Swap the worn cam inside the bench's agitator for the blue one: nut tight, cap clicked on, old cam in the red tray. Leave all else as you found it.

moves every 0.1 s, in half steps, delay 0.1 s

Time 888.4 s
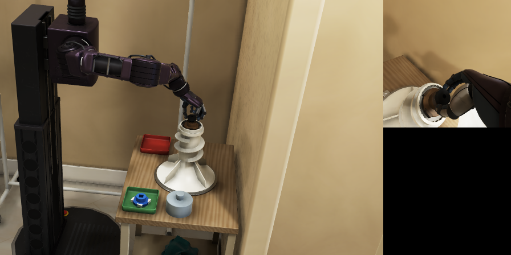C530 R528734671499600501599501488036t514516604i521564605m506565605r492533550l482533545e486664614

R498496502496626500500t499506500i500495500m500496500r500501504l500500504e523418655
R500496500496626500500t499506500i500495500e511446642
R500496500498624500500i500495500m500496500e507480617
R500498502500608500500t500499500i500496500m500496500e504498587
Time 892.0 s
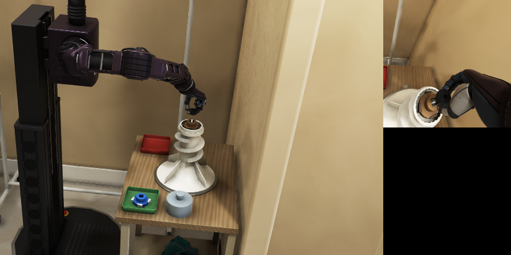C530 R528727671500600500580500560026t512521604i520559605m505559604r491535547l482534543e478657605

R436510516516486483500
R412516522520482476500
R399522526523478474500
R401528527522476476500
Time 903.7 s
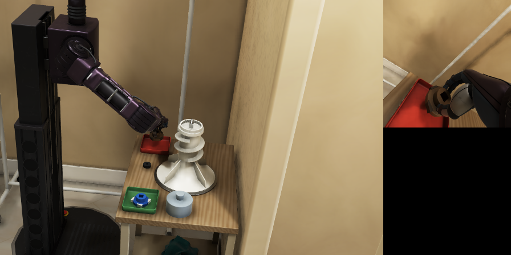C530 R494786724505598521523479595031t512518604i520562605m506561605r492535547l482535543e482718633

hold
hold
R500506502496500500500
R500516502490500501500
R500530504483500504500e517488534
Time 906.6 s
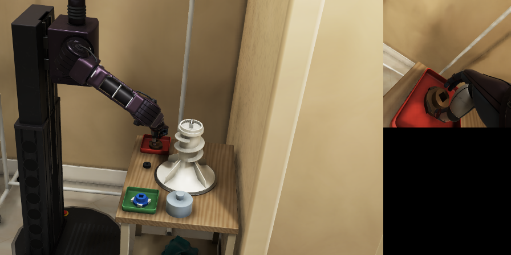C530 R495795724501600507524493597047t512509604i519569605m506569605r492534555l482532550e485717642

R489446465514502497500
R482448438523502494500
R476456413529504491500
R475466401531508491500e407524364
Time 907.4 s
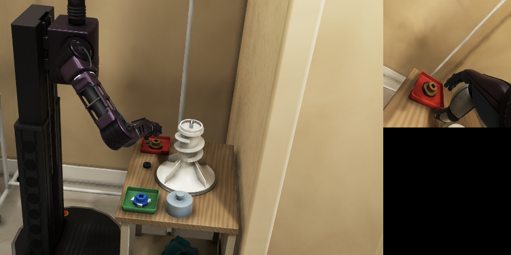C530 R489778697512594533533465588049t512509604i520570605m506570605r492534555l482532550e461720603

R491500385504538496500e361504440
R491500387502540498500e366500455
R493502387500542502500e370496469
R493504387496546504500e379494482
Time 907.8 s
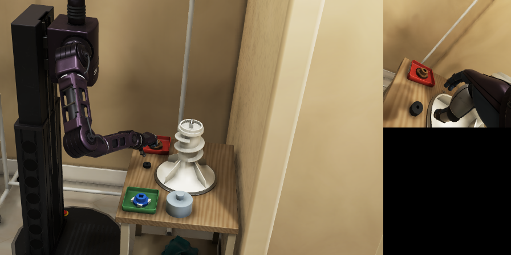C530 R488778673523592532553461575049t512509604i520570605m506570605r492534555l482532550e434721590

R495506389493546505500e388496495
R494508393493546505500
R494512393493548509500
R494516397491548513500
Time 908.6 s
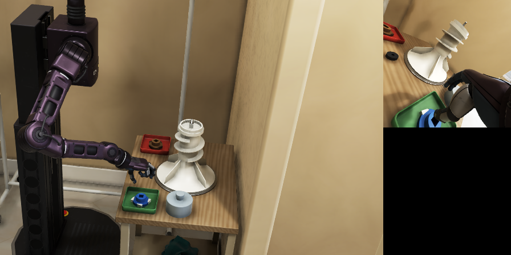C530 R486782629521597508592477531049t512508604i520570605m506570605r492534555l482532550e401718589

R500510478497512506500
R499508494
hold
hold
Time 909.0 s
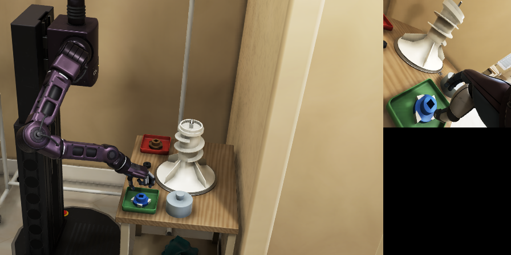C530 R486784623517599504596483522049t512508604i520570605m506570605r492534555l482532550e400719589

hold
hold
R502500502
R504500500
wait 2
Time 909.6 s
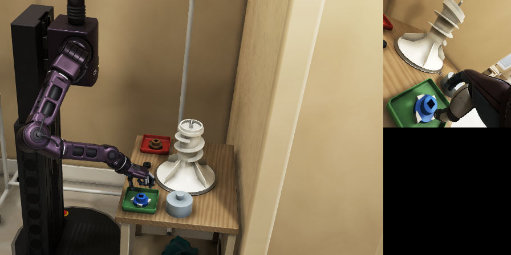C530 R486785623517599504596483522049t512508604i520570605m506570605r492534555l482532550e401719590

hold
R502508502497500506500
R502518504497500512500
R503532506496500518500
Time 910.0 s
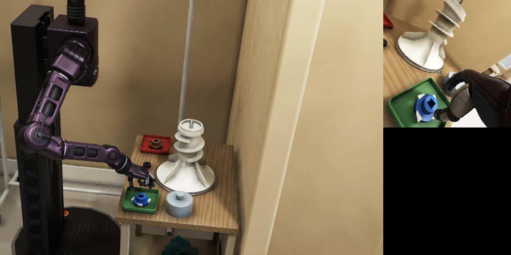C530 R486786623514599503597485522049t512508604i520570605m506570605r492534555l482532550e401719589

R505542507494500522500
R505542507496500518500
R504536504497500512500
R502524502
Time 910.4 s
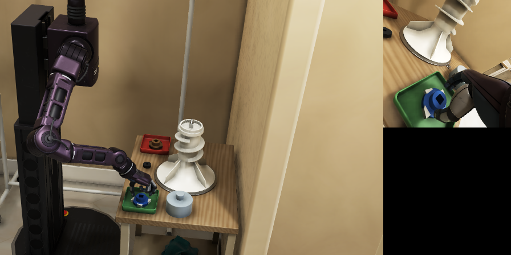C530 R486794624502600500598498522049t512508604i520570605m506570605r492534555l482532550e408723590

R500514502500500502500
R500506502
hold
hold
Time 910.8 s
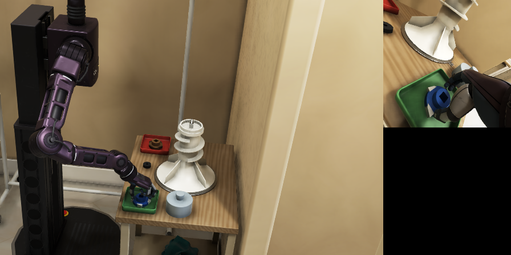C530 R486797624500600500598500522049t512508604i520570605m506570605r492534555l482532550e410724591

Rt500506500i500494500m500494500
Rt500512500i500488500m500488500
Rt500512500i500488500
Rt500502500i500499500m499500500
Rt501507498i500498499m499500499r500500499l500501499
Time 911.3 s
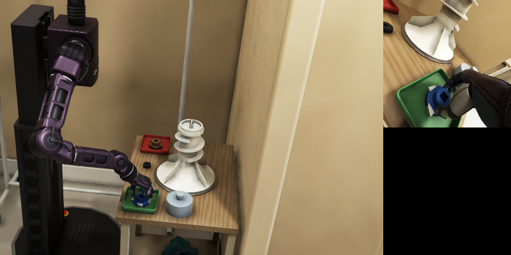C530 R486797624500600500598500522033t512516605i520562606m506561605r492534555l482532550e410724591

Rt502515497i499495499m500496499r500500497l501500498
Rt502517496i499492498m500493498
Rt501515497i499491498l501500498
Rt501516496i499488498m500491498r500500498l500500498
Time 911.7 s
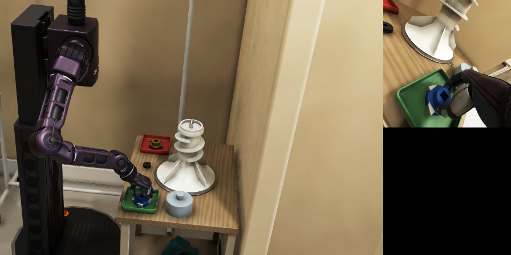C530 R486797624500600500598500522032t513518604i520563605m505562605r492534553l483533548e409724591

Rm500492498r500500498l500500498
Rr500500498l500500498
hold
R500496502t501511498i499492499m500495499r500500498l500500498
R500486502r500500498l500501498
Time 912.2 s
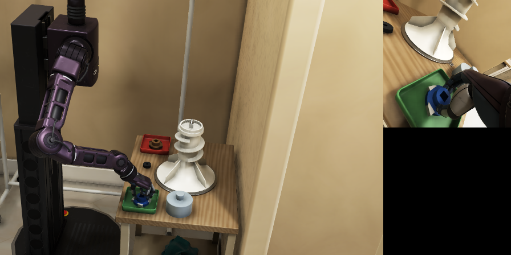C530 R486797624500600500598500522031t512518604i520562605m505561605r492533551l483533545e409724591

R502470502e495488491
R504452504500500498500t501512498r499501498
R507436509501500492500
R512420517504500484500
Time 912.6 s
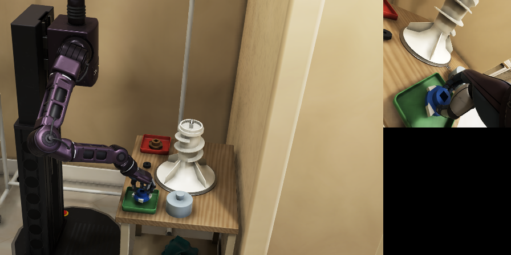C530 R487789624501600500598499522032t512517604i520562606m505561605r492534548l482534544e409722590

R520410526504502476500t502515497i499492498r500501499l500501499
R525406533507502471500t502516496i499491498m500494498
R526404539507500467500t502518496i499490498m500493498r500501499e468518521
R528400539507500465500r500501500e467536535
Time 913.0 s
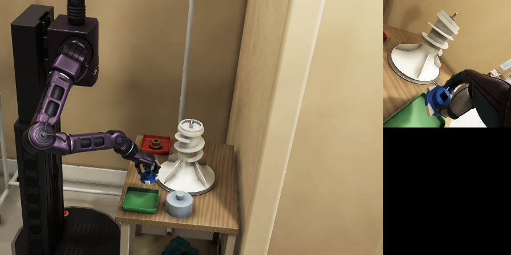C530 R491771630519598504596481521031t512517604i520562605m505561605r492535547l482535543e405719588

R530400541507498469500e485536531
R536402544506494476500r500501500
R542406546504490484500
R544410546501486492500
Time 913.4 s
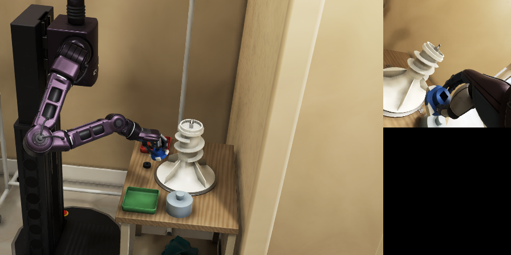C530 R499750638538592509590461522031t512518604i520562605m505560605r492536547l482535543e404725593

R545410551500482498500
R545410551500480500500
R547418553500484504500
R549434557499490510500e627490516
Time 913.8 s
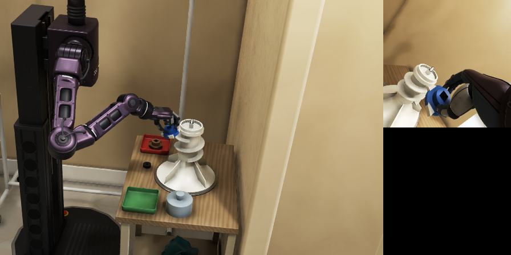C530 R508732648538592514586460533031t512518604i520562605m505560605r492536547l482535543e423723589

R553456559496498518500e634484529
R555478559492506525500e637474541
R554494561489510529500e633442535
R552500563489512531500e628398522
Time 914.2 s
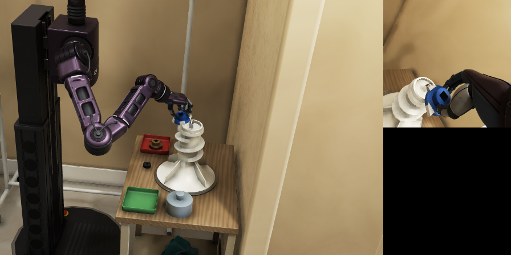C530 R518725660523597510591475534031t512518604i520562605m505560605r492536547l482535543e450720595

R549502555489514531500e615376521
R542502542489514527500e590392529
R533502535492510519500e561426532
R518500524497506512500e534458523
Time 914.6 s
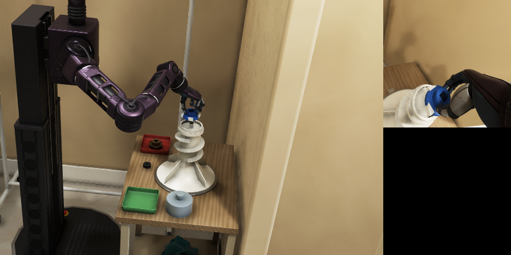C530 R527726670503600501597497526031t512518604i520562605m505561605r492536547l482535543e474699601

R507498511
Rt502515497i498491498m500494498
R498498502t502512498i499492499m500496499
hold
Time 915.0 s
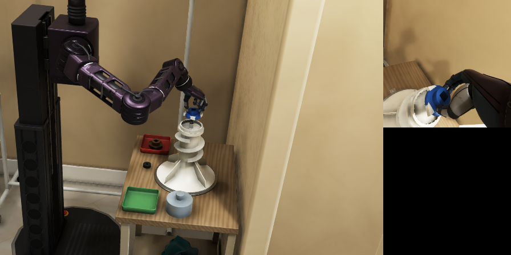C530 R529726671500600500597500524031t513517604i520562605m505560605r492536547l482535543e478694604

hold
hold
R496498502
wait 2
R498500504
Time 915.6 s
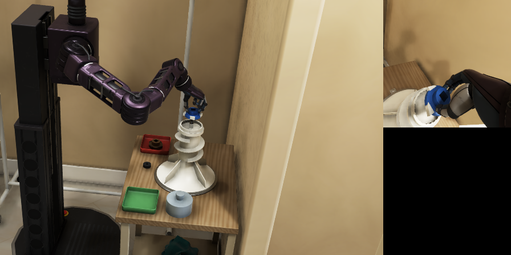C530 R528726672500600500597500524031t513517605i520562606m505561605r492536547l482535543e478694604

R498504504
R498508502e500492498
R498516500500502500500e499486494
R498522498e499484494
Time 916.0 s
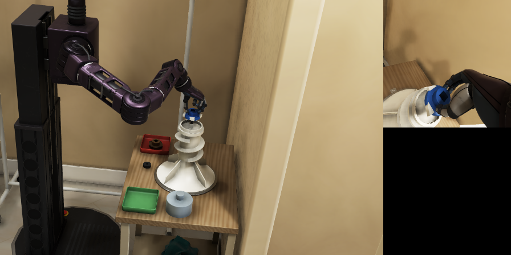C530 R528728672500600500597500524031t513517605i520562606m505561605r492536547l482535543e478694604

R498526498500502500500e498490496
R498526500e497496494
R500522502500502500500e500498500
R500518502e500494498
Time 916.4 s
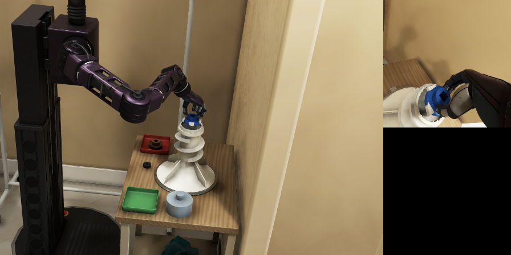C530 R528733671500600500597500523031t513517605i520562606m505561605r492536547l482535543e478691603

R498516502e500494498
R498518502e500500500
R498518502e498502498
R498516502e498506500
